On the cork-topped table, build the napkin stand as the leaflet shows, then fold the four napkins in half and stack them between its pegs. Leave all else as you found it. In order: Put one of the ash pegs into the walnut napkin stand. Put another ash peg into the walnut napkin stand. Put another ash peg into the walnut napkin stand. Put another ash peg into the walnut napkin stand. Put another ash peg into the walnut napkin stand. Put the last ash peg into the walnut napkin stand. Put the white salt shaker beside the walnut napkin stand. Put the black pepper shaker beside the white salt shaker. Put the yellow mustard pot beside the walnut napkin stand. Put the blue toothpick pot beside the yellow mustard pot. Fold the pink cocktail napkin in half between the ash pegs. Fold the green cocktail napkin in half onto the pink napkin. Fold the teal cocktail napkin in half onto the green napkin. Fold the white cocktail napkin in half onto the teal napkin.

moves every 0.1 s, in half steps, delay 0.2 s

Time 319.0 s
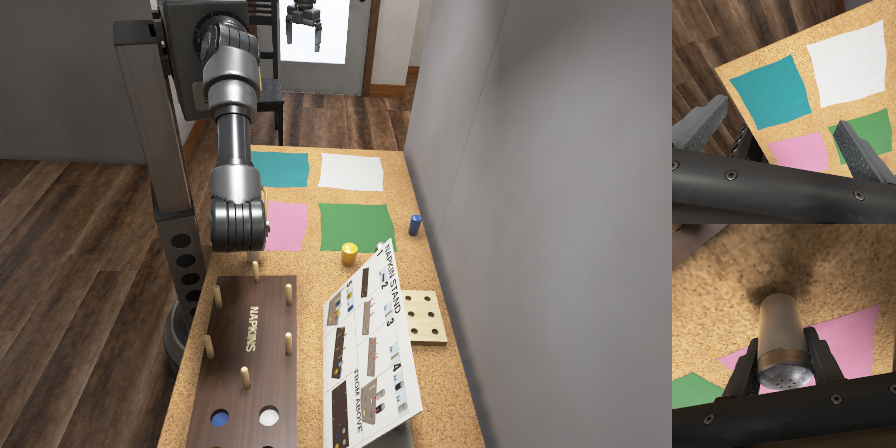C540 R454718478507594534402499522041e464626395 L479624637500600500584500446110e435536675

R486456471
R477468455
R473476447
R469480439
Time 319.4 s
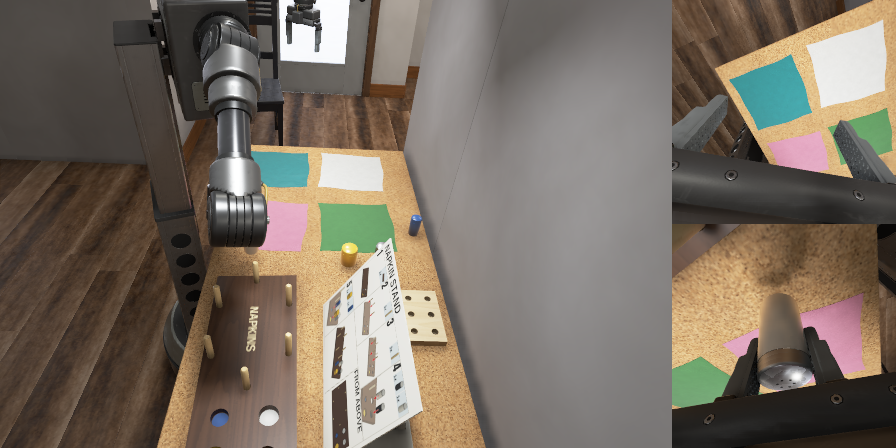C540 R452709475507594534402499522041e464619392 L479624637500600500584500446110e435536675

R471480438
R477484438
R486486437
R499490436
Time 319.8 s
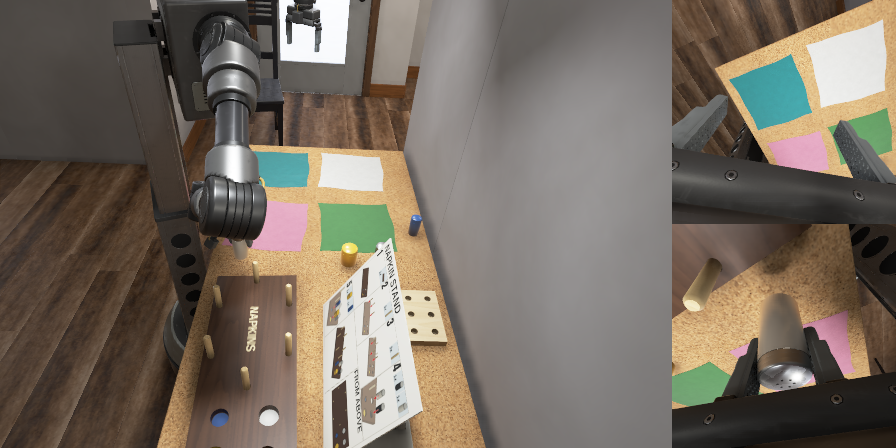C540 R446705463507594534402499522041e465609388 L479624637500600500584500446110e435536675

R509492435
R517496433
R517498433
R519498432500502500500
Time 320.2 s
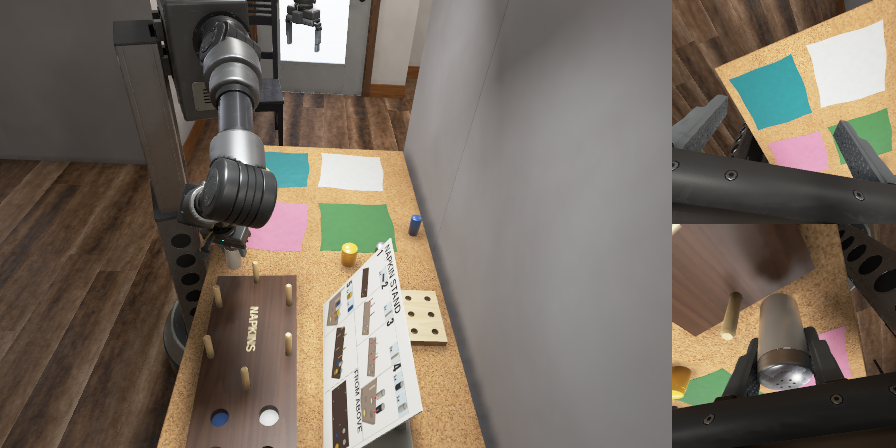C540 R446703452507594534402499522041e470601386 L479624637500600500584500446110e435536675

R520498434
R523498435497506499500
R523498435497508499500
R525498434499508498500
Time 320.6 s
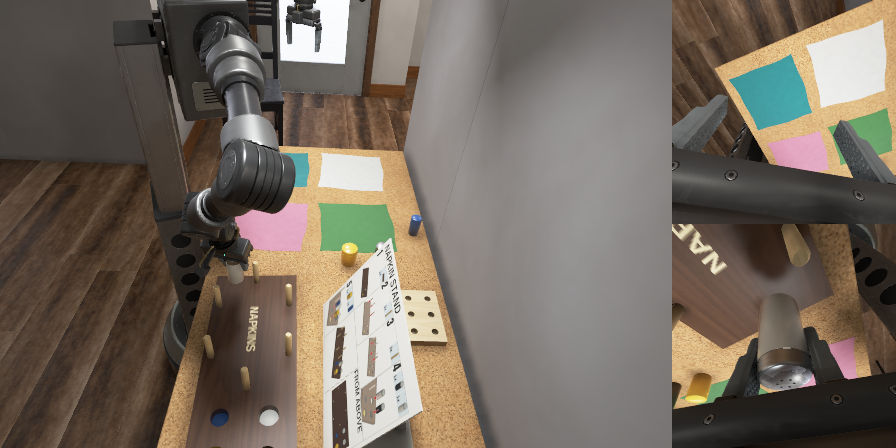C540 R450703438507594534403499523041e478591387 L479624637500600500584500446110e435536675

R525500434500508500500
R525500434500508500500
R526500435500508500500
R525498434499508498500
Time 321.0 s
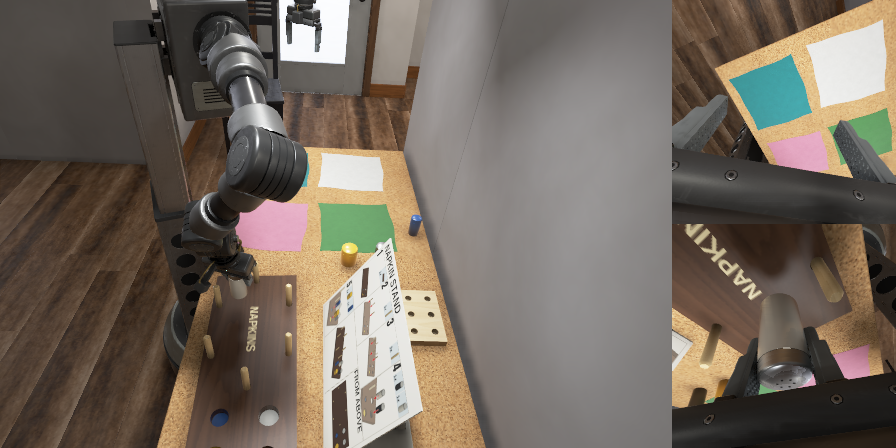C540 R454703425509594533404500528041e481587387 L479624637500600500584500446110e435536675

R526498435499510498500
R526498435500510500500
R531500437500508500500
R534500438498508501500
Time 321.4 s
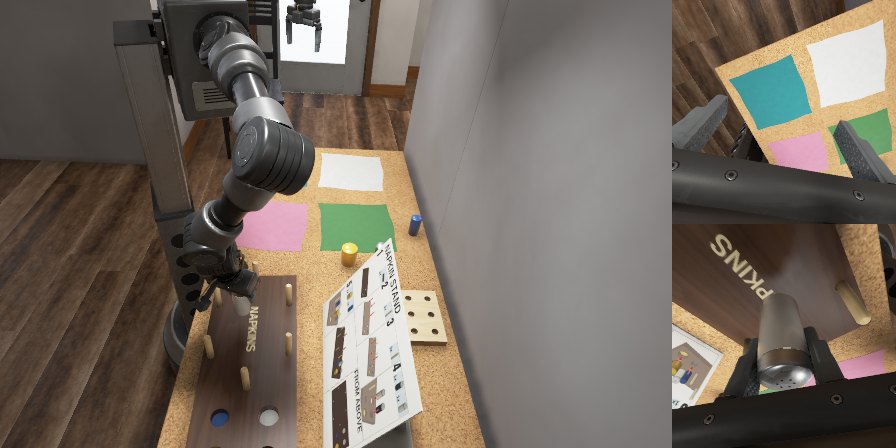C540 R459703413512594532406500534041e483584388 L479624637500600500584500446110e435536675

R537500441497508499500
R538498443500508500500
R540498442500508500500
R540498442500508500500
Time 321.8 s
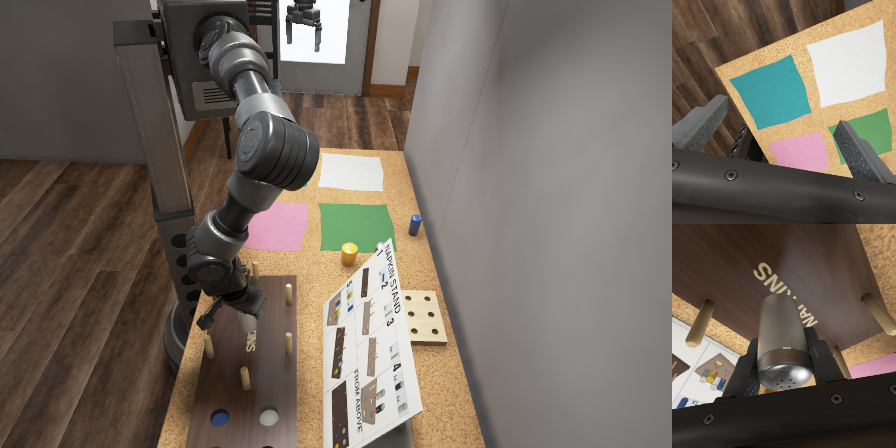C540 R464703402513594531408500538041e484583388 L479624637500600500584500446110e435536675

R540500442499510498500
R539500440499510498500
R534502440499508498500
R527504439500504500500
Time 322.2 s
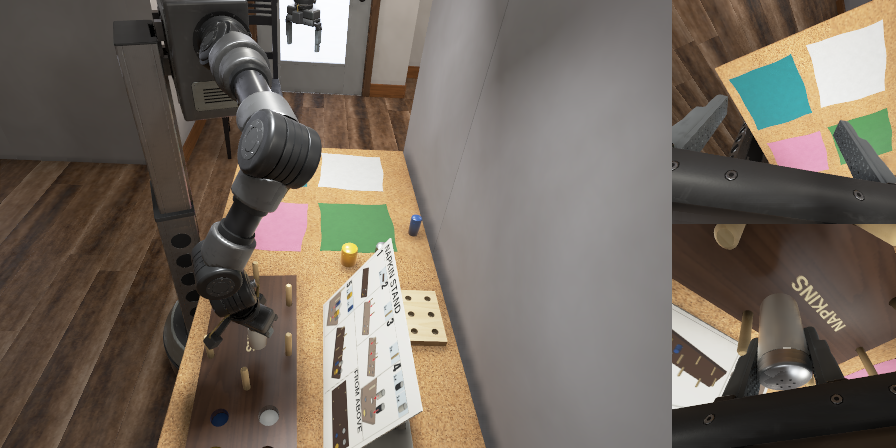C540 R472703391515594531410500543041e485582388 L479624637500600500584500446110e435536675

R519506436
R513508433
R510510432
R509512433
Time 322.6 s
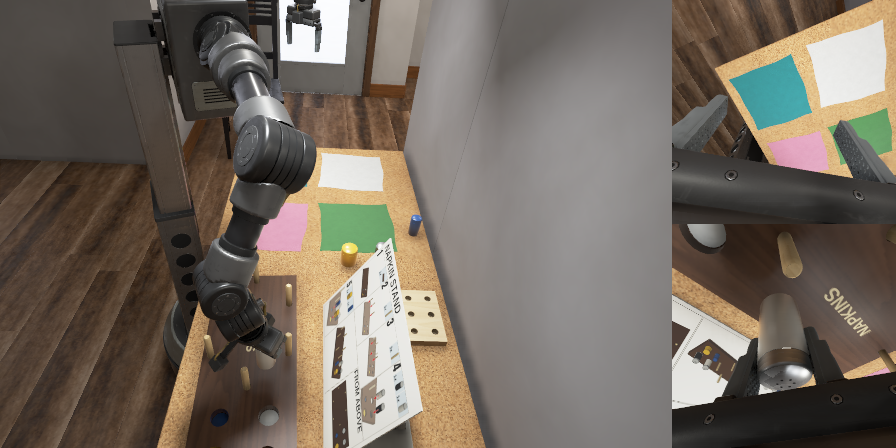C540 R478704378516594531412500547041e481586387 L479624637500600500584500446110e435536675

R509514433
R509516437
R508522444
R506526459
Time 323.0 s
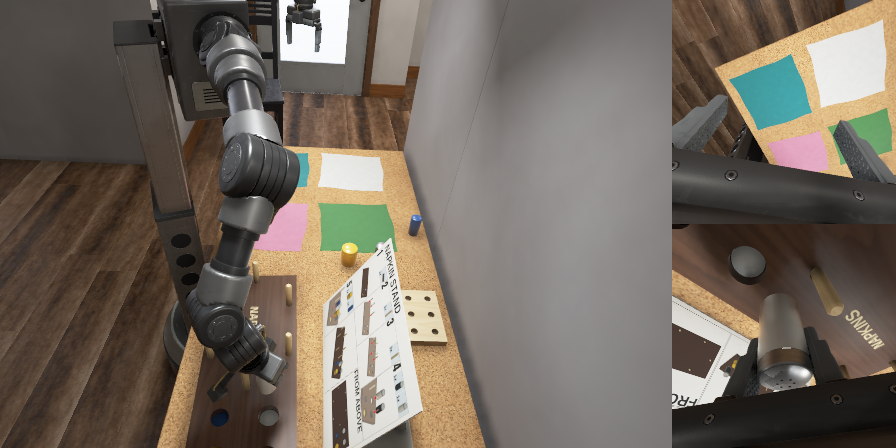C540 R479706364516594531412500547041e474595386 L479624637500600500584500446110e435536675

R502528472
R501524484497502499500
R502518490
R503508496
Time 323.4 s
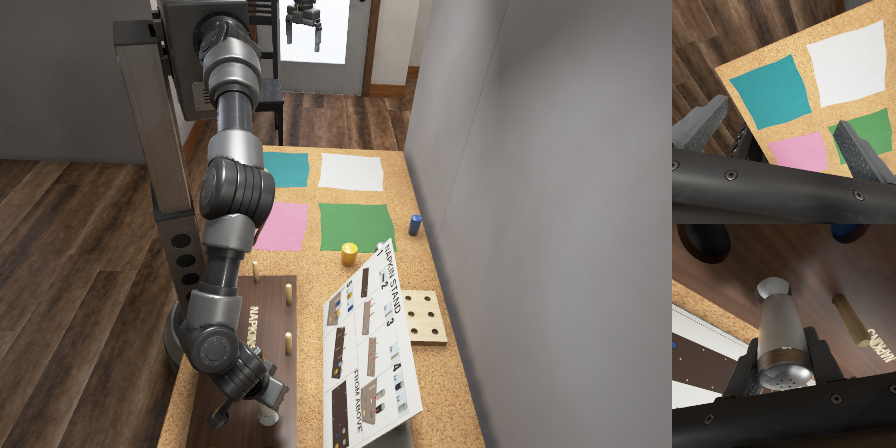C540 R480711357516594531412500547041e465605387 L479624637500600500584500446110e435536675

hold
hold
hold
R500500500
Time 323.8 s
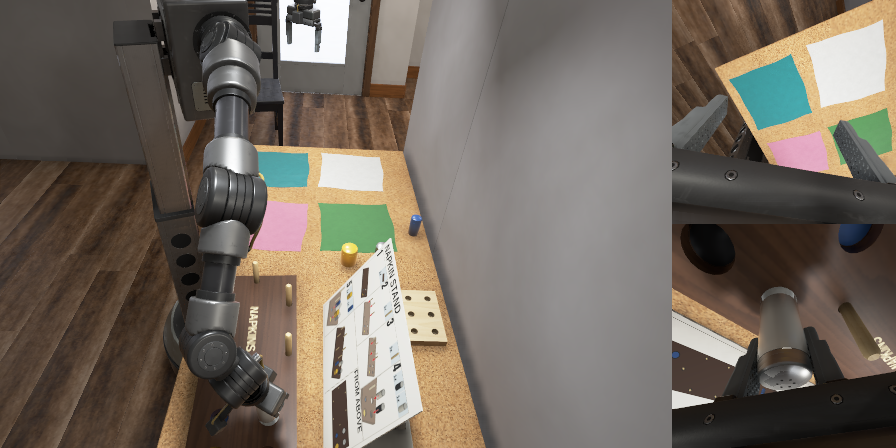C540 R480713356516594530412501547041e465607387 L479624637500600500584500446110e435536675

R500502500503498501500
R501504502
R501508502
R500510500
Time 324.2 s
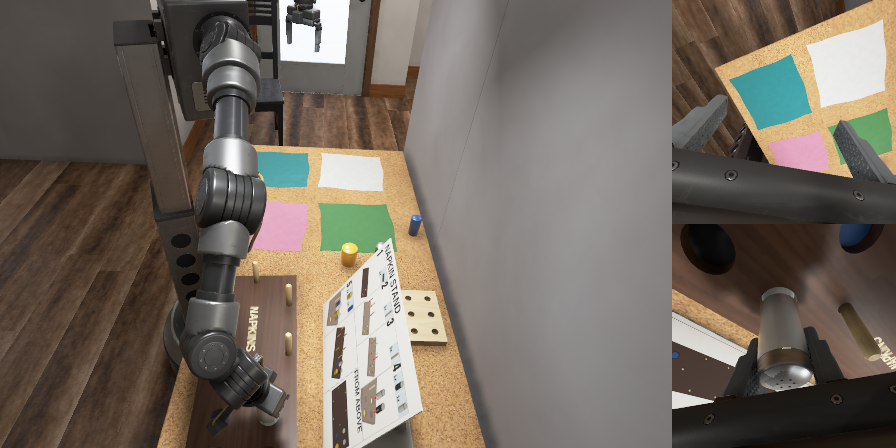C540 R480713356516594531412500547041e464608387 L479624637500600500584500446110e435536675

R500512500
R500510500
R499510503
R498510501
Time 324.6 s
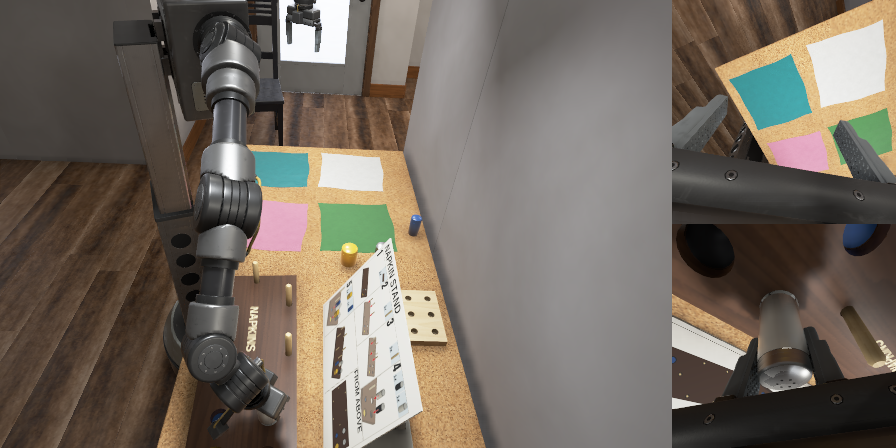C540 R481716356516594531411500547041e463611388 L479624637500600500584500446110e435536675

R500510500
R500510500
R499512498
R499512498
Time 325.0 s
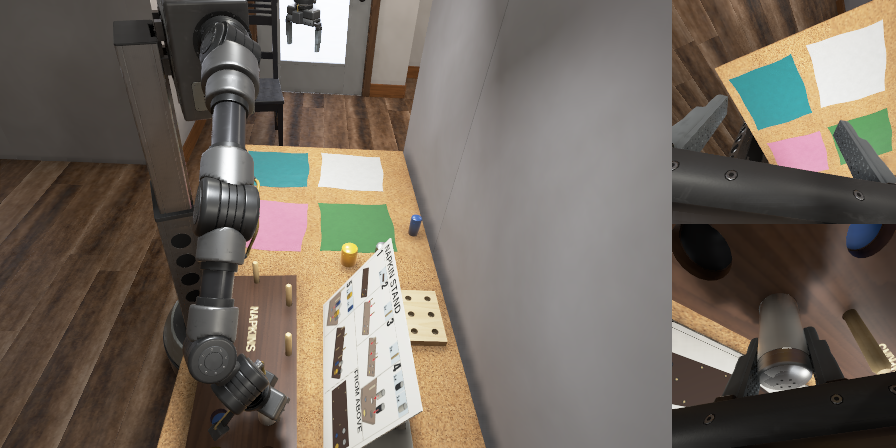C540 R481718357516594531411500546041e461614389 L479624637500600500584500446110e435536675

R499512498
R499510498
R497510499
R497510499
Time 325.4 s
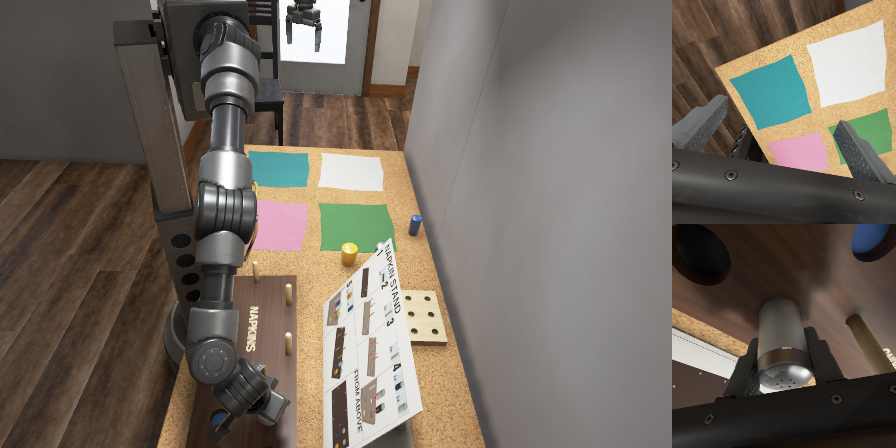C540 R481720357516594531411500546041e460617390 L479624637500600500584500446110e435536675

R497512499
R499500498
hold
hold
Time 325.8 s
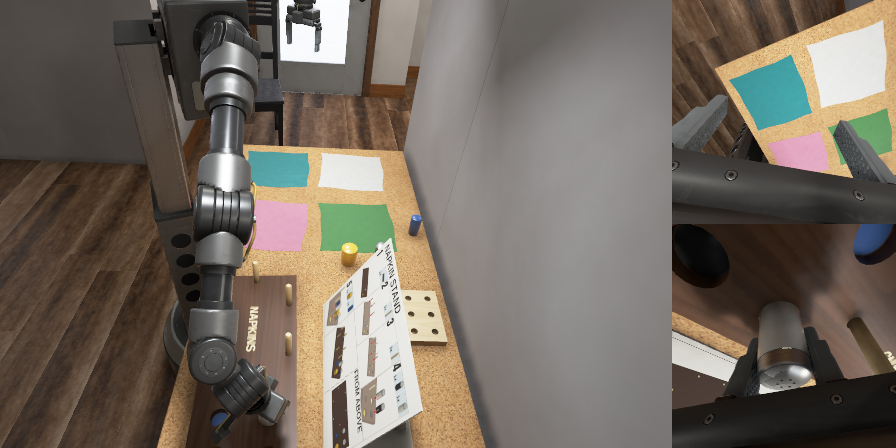C540 R481721357516594531411500546041e459619391 L479625638500600500584500446110e435536675

hold
R499500498
hold
R499500498498500501525
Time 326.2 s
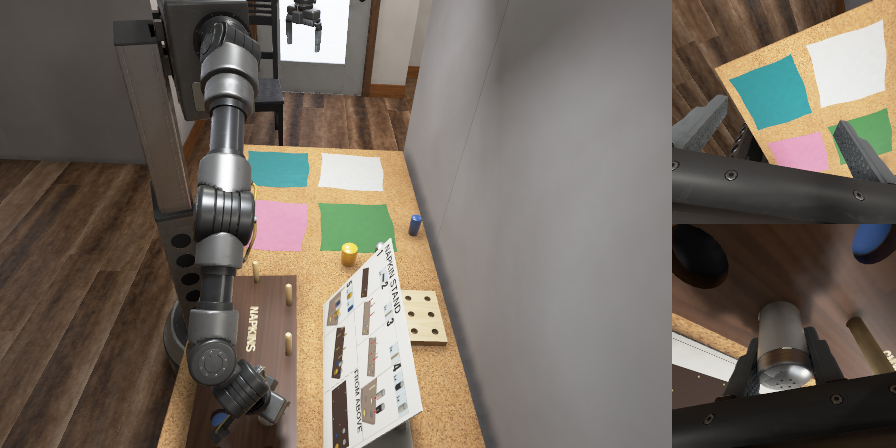C540 R481721357516594531412500547041e459618391 L479624637500600500584500446110e435536675

hold
hold
hold
hold
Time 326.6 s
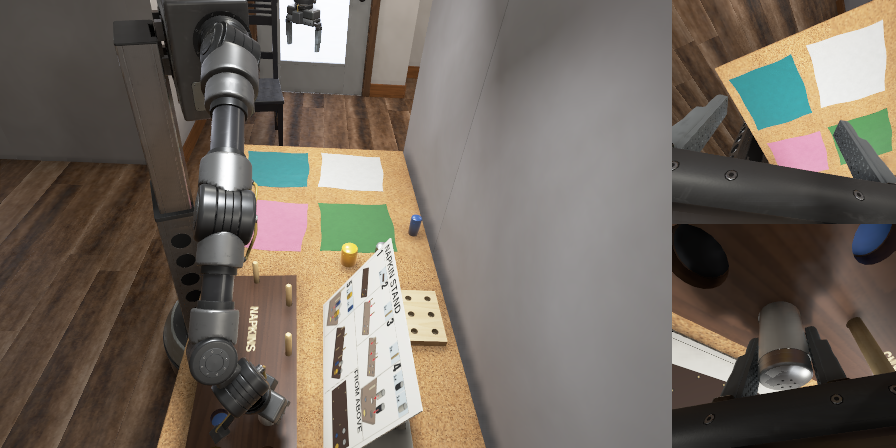C540 R480721357516594531412500547058e460617390 L479624637500600500584500446110e435536675

hold
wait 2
R500494500
R499486498
R500472496
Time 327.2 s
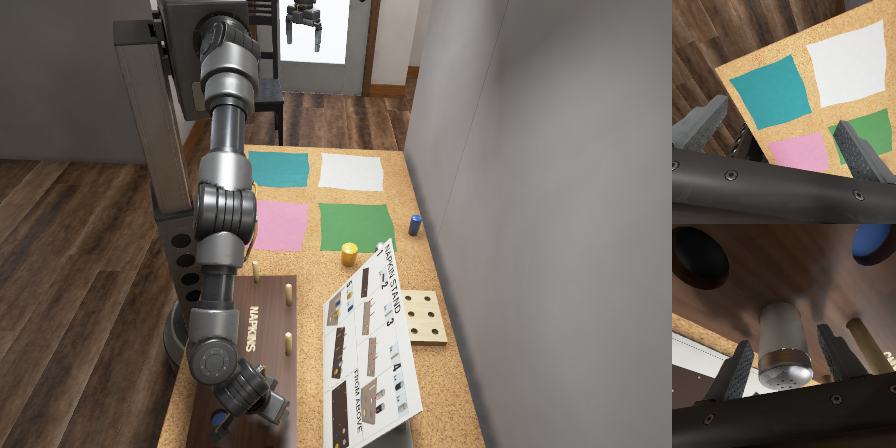C540 R481721357516594530412500547066e460617390 L479624637500600500584500446110e435536675

R500460496
R502444495
R500436496
R498438505
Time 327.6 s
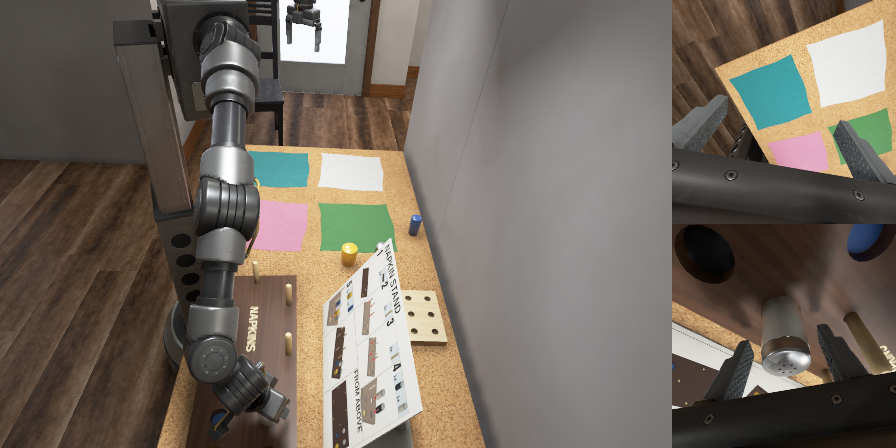C540 R481716356516594530411500547066e462612388 L479624637500600500584500446110e435536675

R495450521499502503500
R491468540497502504500
R487482558493504504500
R483492569491504505500
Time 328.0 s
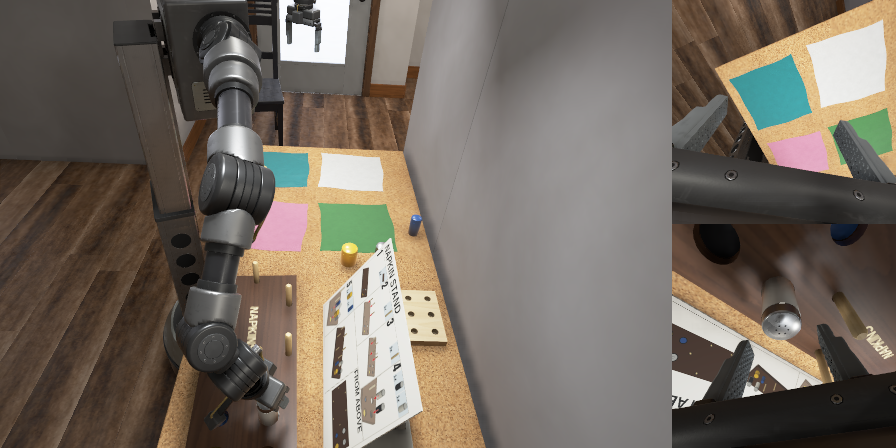C540 R480705357515594529412499547066e473595386 L479624637500600500584500446110e435536675

R482494574492504506500
R480494575492504506500
R480496575492506506500
R482496574492506506500
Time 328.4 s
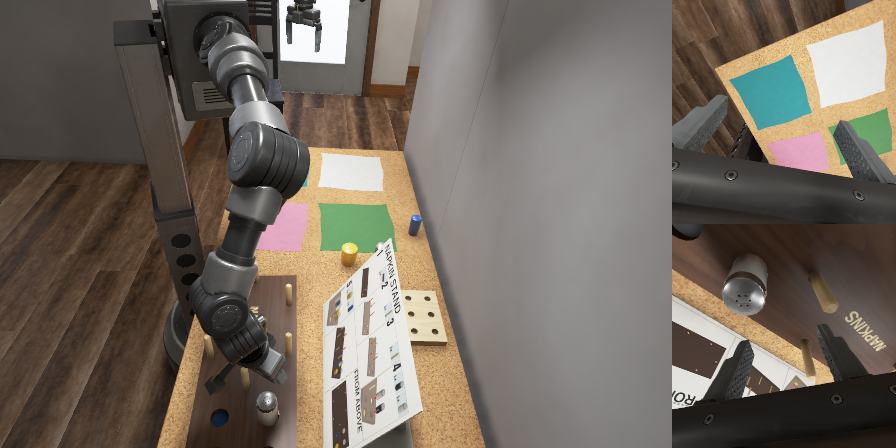C540 R478703369514596524413500549066e482586387 L479624637500600500584500446110e435536675

R482496574492504506500
R482496574492504506500
R482498574491504505500
R483498573491506505500
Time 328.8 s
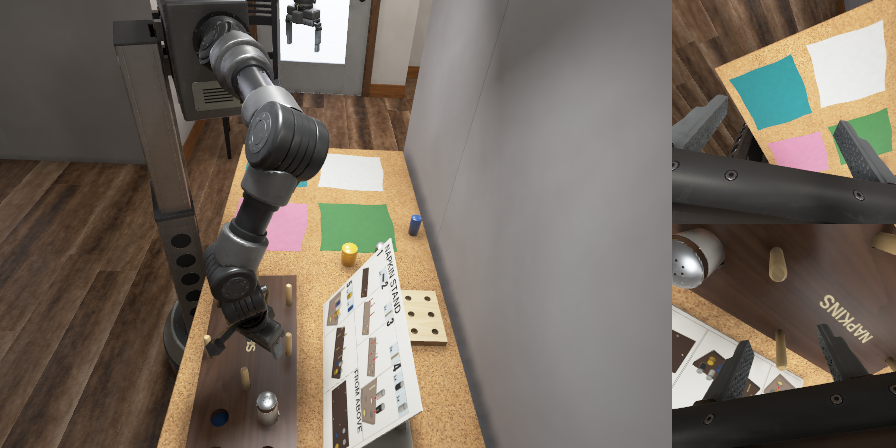C540 R474702383511598518415500553066e488579390 L479624637500600500584500446110e435536675

R482500574492506506500
R483500572492506506500
R483500572492506506500
R482500574490506507500
